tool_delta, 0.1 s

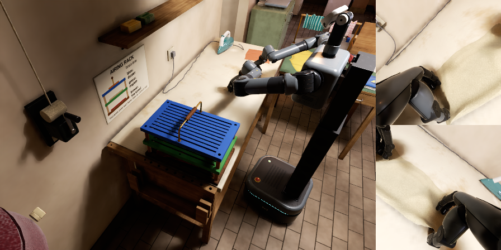R 533 1006 1628, 20 97 -14, -80 24 54, 60, tips 17 9 123, 27 85 124, 6 85 124, -16 85 121. L 367 1009 1441, 20 97 -14, 81 -24 -53, 60, tips 17 -9 123, 27 -85 125, 6 -85 125, -16 -85 121. Base. Camera 1885, 0 69 73, 100 0 0

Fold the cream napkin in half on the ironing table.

R500501502500500500501t500500500i500500500m500500500r500500500 L500500501499500500501t500501500i500500500m500500500r500500500 B500500500
